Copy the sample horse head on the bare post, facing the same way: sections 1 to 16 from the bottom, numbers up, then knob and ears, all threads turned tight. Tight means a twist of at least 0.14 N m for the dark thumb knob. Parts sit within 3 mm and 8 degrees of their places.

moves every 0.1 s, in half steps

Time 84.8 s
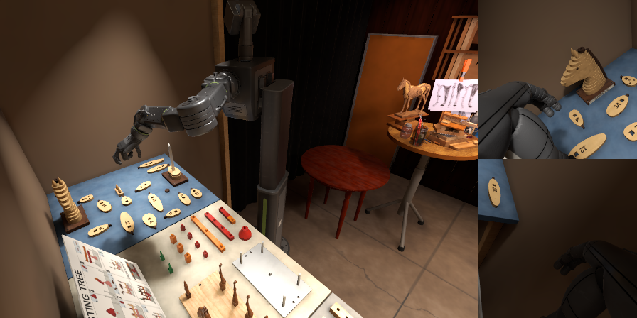C531 R448648635500600500401500516065t512500604i520578605m506578606r492534556l482533550e537588663 L391625464486597520582500558064t513499605i520422605m505422605r492466555l482467550e472565419

B498493540
B499496522
hold
L502500499
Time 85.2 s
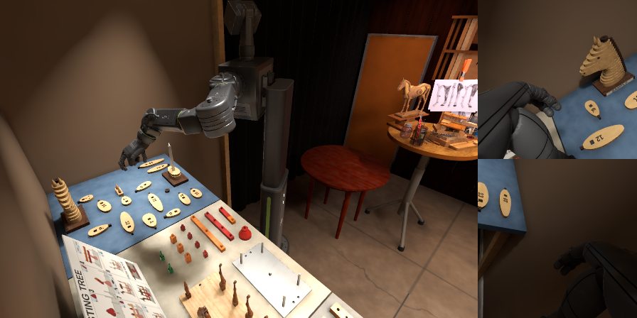C531 R442648631500600500400500508065t512500604i520578605m506578606r492534556l482533550e529588666 L398625455485597519577500564064t513499605i520422605m505422605r492466555l482467550e483565418

hold
hold
hold
hold
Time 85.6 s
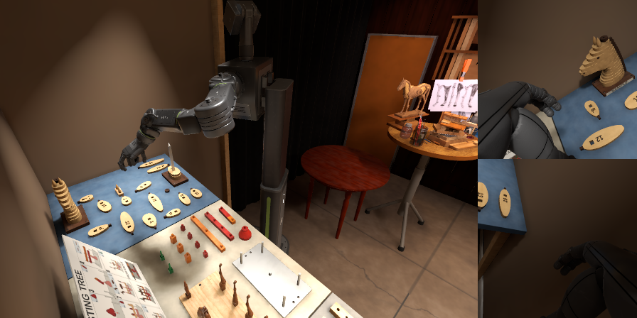C531 R441648631500600500400500508065t512500604i520578605m506578606r492534556l482533550e529588666 L398625455485597519577500564064t513499605i520422605m505422605r492466555l482467550e482565418

L504528500
L503562501
L502606499
L502636499
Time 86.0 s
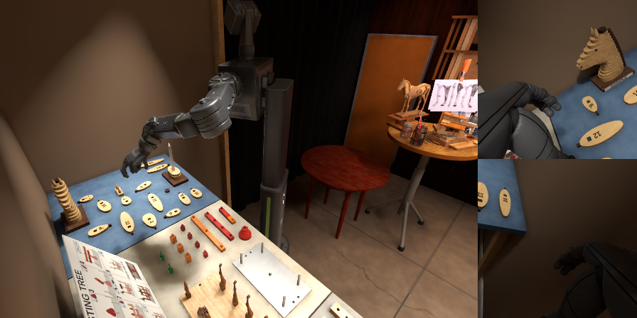C531 R442648631500600500400500508065t512500604i520578605m506578606r492534556l482533550e529588666 L398636456485597519577500564064t513499605i520422605m505422605r492466555l482467550e479566418

L504654498
L504662498
L504664500
L504664500
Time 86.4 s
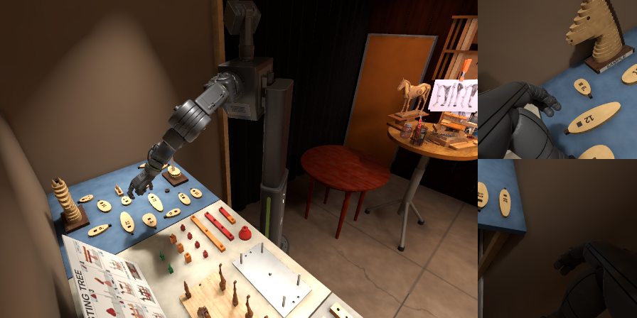C531 R441648631500600500400500508065t512500604i520578605m506578606r492534556l482533550e529588666 L398662455485597519577499564064t513499605i520422605m505422605r492466555l482467550e464569420

Re500498500 L504664500e367554560
L504658500e388572564
L508640503e422584557
L509612505e453580547
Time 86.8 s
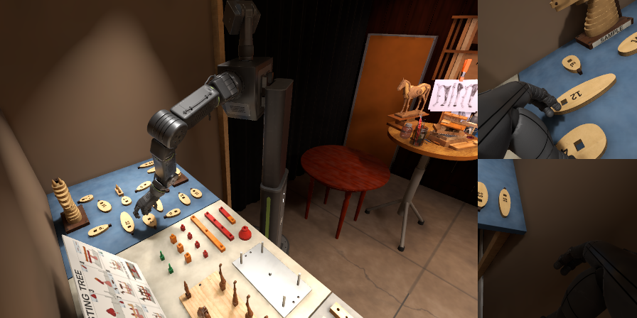C531 R441648631500600500400500508065t512500604i520578605m506578606r492534556l482533550e529588666 L398687455485597519578500563064t513499605i520422605m505422605r492466555l482467550e444579430

L508568503
hold
hold
hold
hold
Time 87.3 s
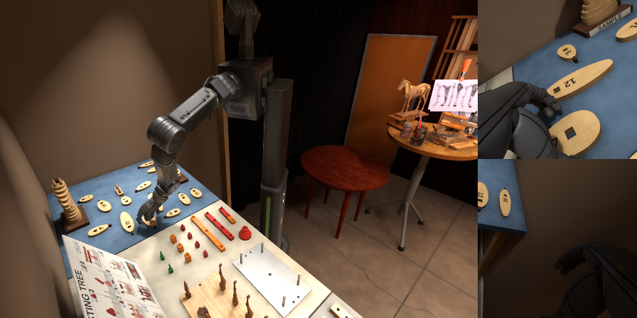C531 R441648631500600500400500508065t512500604i520578605m506578606r492534556l482533550e529588666 L398693455485597519577500564064t513499605i520422605m505422605r492466555l482467550e442585433

L501516497497500503500t500499500i500503500m500503500
L501530497496500506500t500493500i500508500m500508500
L504530498496500506500t500489500i500512500m500512500
L502518499t500490500i500512500m501512500e501522506
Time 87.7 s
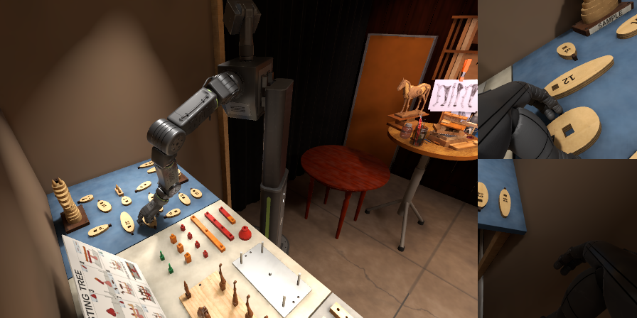C531 R441648631500600500400500508065t512500604i520578605m506578606r492534556l482533550e529588666 L398697455483597517577502563051t513493605i520430605m505430605r492466555l482467550e440588435

Lt500490500i500512500m501512500
Lt500498500i500501500m500501500
Lt501488499i499504499m499503499r500500498l501500499
L502502499500500500500t501479496i499507498m499507497l501500498
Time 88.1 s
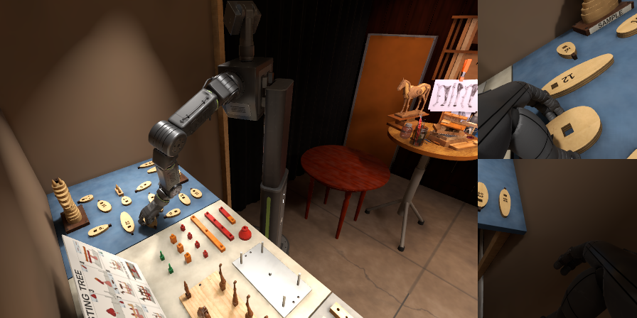C531 R442648631500600500400500508065t512500604i520578605m506578606r492534556l482533550e529588666 L398697455482597517577503563045t513491605i520433606m506434605r492466555l482467550e441589435

Lt502477496i499510498m499509497r500500497
Lt501476495i499513498m500512497l501500498
R503486503 L500484500500500500500t501481497i499511499m500510498r500500498l500500498
R505462511 L501456502503502497500t500484498i500510499m500508499r500500498
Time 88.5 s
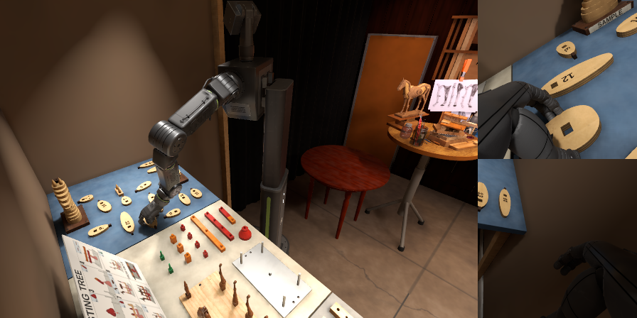C531 R442648631500600500400500508065t512500604i520578605m506578606r492534556l482533550e529588666 L398697455482597517577503563043t513490605i520434605m505434605r492466552l483467547e441589435

R506428524 L501416513503514497500t500486498i500508499m500507499r500500498l500500498
R508396534 L505378531503532497500t500488498m500506499r500500498
R510388537 L508354549503550497500t501489499i499507499r500500498l500499498
R508398534 L512342562502562499500t501489499i499506499m499505499r500500498
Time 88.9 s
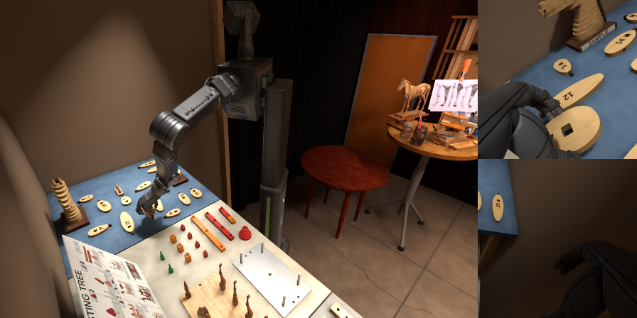C531 R442634636500600500400500508065t512500604i520578605m506578606r492534556l482533550e533580667 L399681459487597520585501553044t512491604i520434605m506435605r492466550l482467545e448577428

R506426524 L511340571502572499500t501489499l500499498
L513342580503580501500t501490499i500505500m500504499r499499498
R502482504 L510352585503588501500l500499499
L512366588502590499500
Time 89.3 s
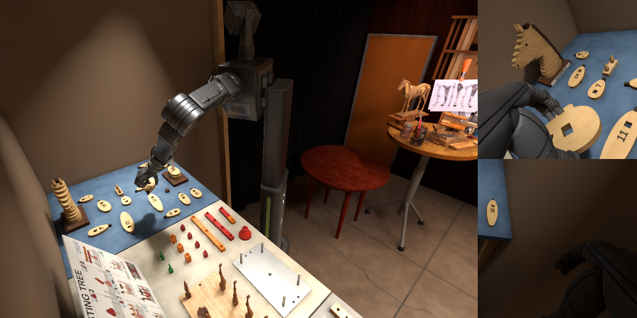C531 R443625639500600500400500508065t512500604i520578605m506578606r492534556l482533550e535577668 L401656471497597523599500514044t513491604i520434605m505434605r491465547l482466543e460563422

L512388588503590501500r500499500
L512412584503586501500
L510438578503578501500r500499500e471456515
L509460572503570501500
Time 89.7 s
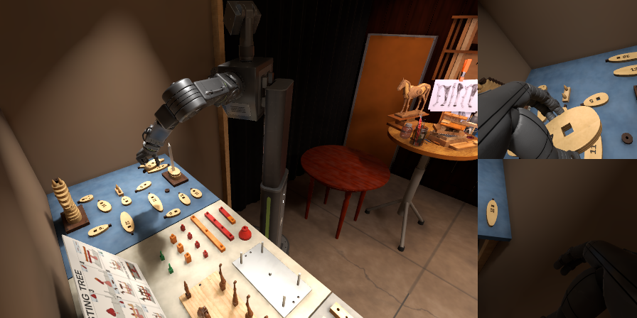C531 R442625639500600500400500508065t512500604i520578605m506578606r492534556l482533550e535577668 L403641485508597521594499467044t513491604i520434606m506434605r492465547l482465543e461554422

L508478569503566501500
L509490566503566501500
L510496574503572501500
L514498588502586499500
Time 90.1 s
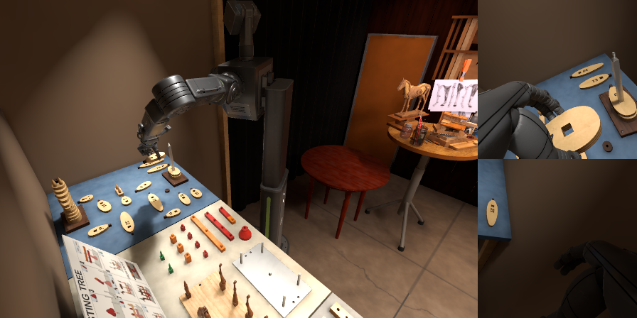C531 R442625639500600500400500508065t512500604i520578605m506578606r492534556l482533550e535576668 L404638495515597517576499435044t513491604i520434606m506434605r491464547l482465543e453554425

L516496602504598498500
L519496609504606498500
L518496612504608500500t502491499e434690570
L518496612503610501500e419670600
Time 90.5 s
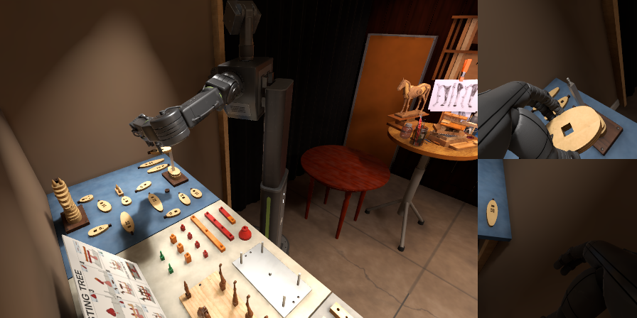C531 R442625639500600500400500508065t512500604i520578605m506578606r492534556l482533550e535576668 L406638512523597507529500404044t513491604i520434606m506434605r491464547l482465543e446581429

L518496612501610502500e402624625
L519496614500610500500e390574639
L521496613498610501500e384524646
L522496612498610501500e380474652
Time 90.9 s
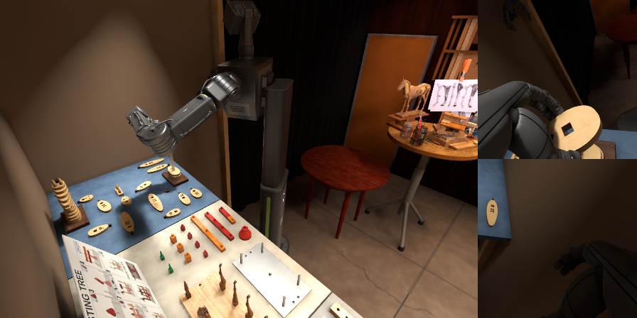C531 R442625639500600500400500508065t512500604i520578605m506578606r492534556l482533550e535576668 L408639530523597493469501405044t514491604i520434606m506435605r491464547l482465543e429597450

L519496601499600503500e389434646
L516496582501582502500e411422628
L509496555499558503500e441430595
Lt500491500e468458557
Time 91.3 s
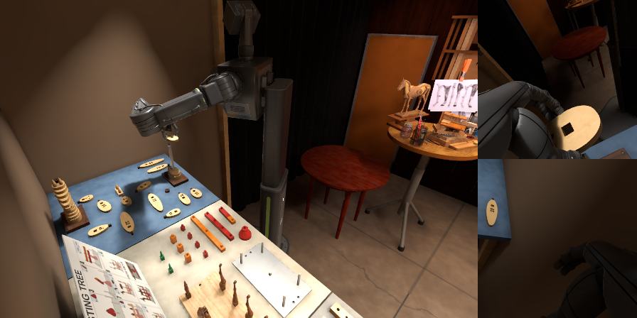C531 R442625639500600500400500508065t512500604i520578605m506578606r492534556l482533550e535576668 L411638545517597482426500432044t514491604i520434606m506435605r491464547l482465543e413587471

hold
L502498499
hold
hold
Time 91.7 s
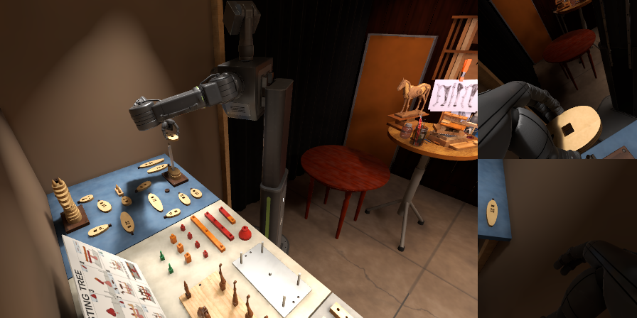C531 R443625639500600500400500508065t512500604i520578605m506578606r492534556l482533550e535576668 L411638546515597481423499437045t514491605i520434606m506435605r491464547l482465543e412584474

hold
hold
hold
R501498497
hold
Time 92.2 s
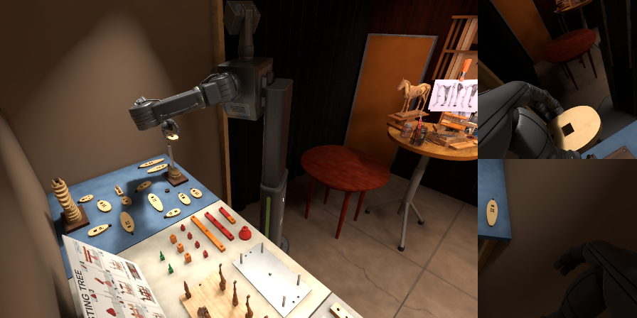C531 R442625639500600500400500508065t512500604i520578605m506578606r492534556l482533550e535576668 L411638546515597481423499436045t514491605i520434606m506435605r491464547l482465543e412584474

hold
L484506479503500497500t500483498i499508499m499507499r500500501l500501501e499490494
L470514461504500494500t501473494i499513497m499511497e501486487
L470524461504498494500t501469493i498515497m499513497e500486489
L482530473i498516497m500514496r500500499l500499500e499494498
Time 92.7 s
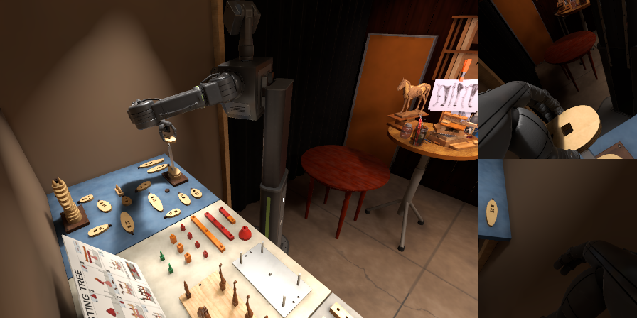C531 R442625639500600500400500508065t512500604i520578605m506578606r492534556l482533550e535576668 L407640542517597482423502436043t513490604i520434605m505435605r492464548l482466544e412582472

L493534490t502470493l500499499e497496508
L500534496r500499499e497502512
L502532499t502473494i499514498m500513497e496502515
L502530499t502478496i500512498m500510498e498506512
